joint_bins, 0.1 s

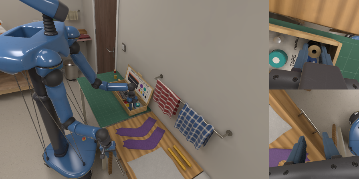R joints 33 3 112 8 -102 -120, 439 -410 92, 26 0 -97, -97 1 -26, 40. L joints -9 24 76 11 -90 -49, 603 88 56, 13 -22 -97, -86 -51 0, 29. Torso joints 706. Base. Camera 468 -1004 1108, 9 79 -60, 99 -4 10

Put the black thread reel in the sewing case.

128 128 128 128 128 128 109 128 128 128 128 128 128 120 128 128 128 128
